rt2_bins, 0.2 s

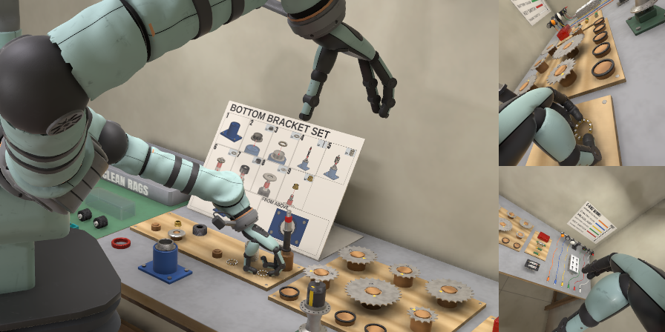R 331 -431 588, 0 0 -100, 100 0 0, 81, tips 13 -10 103, 18 89 104, 3 90 105. L 558 210 6, -10 -16 -98, -83 56 0, 13, tips 14 -20 90, 15 -56 91, 5 -37 62. Base. Camera -165 -1240 858, 40 85 -35, 91 -41 5

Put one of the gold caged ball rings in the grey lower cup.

0 128 128 128 128 128 128 0 128 128 128 128 128 128 128 128 128 128 129 131 128 128 128 255 128 127 128 128 130 128 128 128 128 128 128 128
